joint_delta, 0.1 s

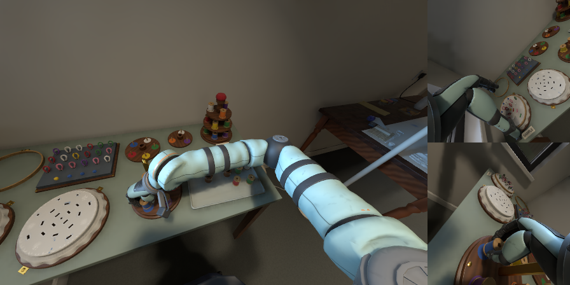R joints 82 35 -70 112 75 -69 48, 436 75 62, 0 0 -100, 38 92 0, 19, tips 13 22 104, 20 53 105, 5 55 105. L joints -35 86 89 121 136 -110 59, 349 439 339, -1 0 -100, -100 0 1, 81, tips 13 10 103, 18 -89 104, 3 -90 105. Torso joints 148. Base. Head -20 31. Camera 211 -29 519, 64 -29 -71, -33 -94 9

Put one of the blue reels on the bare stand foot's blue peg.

R493497497497491504497486t502517495i498492497m500492497 B500500500
